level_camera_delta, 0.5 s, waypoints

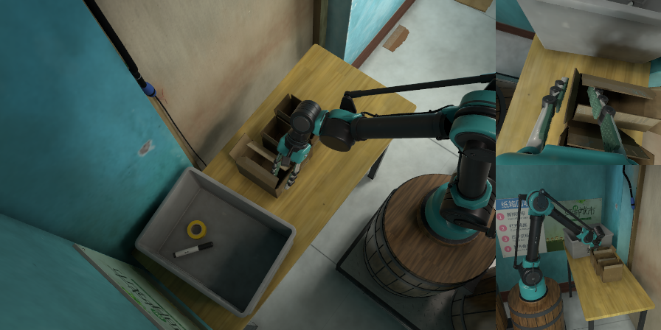R -56 1406 458, -31 86 -41, -80 0 60, 42. Camera 1537, -11 93 34, 99 11 0

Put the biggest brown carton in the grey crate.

R491524488
